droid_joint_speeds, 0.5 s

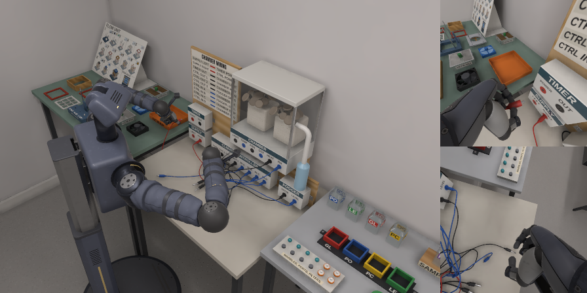R joints 112 63 -105 132 -88 83 -16, 414 -201 1030, 18 60 -78, 0 -79 -61, 9, tips 18 30 106, 18 64 108, 7 43 74, -10 40 66, -22 39 60. L joints 95 76 -105 128 -134 90 -19, 489 387 982, 54 -14 -83, 3 -98 19, 0, tips 18 -36 105, 19 -57 107, 6 -45 63, -10 -43 56, -22 -42 51. Torso joints 702. Base. Camera -143 -1209 2133, 39 69 -61, 88 -48 1

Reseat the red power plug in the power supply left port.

[0.00, 0.00, 0.00, 0.00, 0.00, 0.00, 0.00, 0.90, 0.000, 0.000, 0.000, 0.000, 0.000, 0.000, 0.000, 0.000, 0.000, 0.000, 0.000, 0.000, 0.000, 0.000, 0.000, -0.35, -0.62, -0.21, -0.73, -0.01, 0.08, 0.32, 1.00, 0.000, 0.000, 0.000, 0.000, 0.000, 0.000, 0.000, 0.000, 0.000, 0.000, 0.000, 0.000, 0.000, 0.000, 0.000, -0.001, 0.000, 0.000, 0.000]
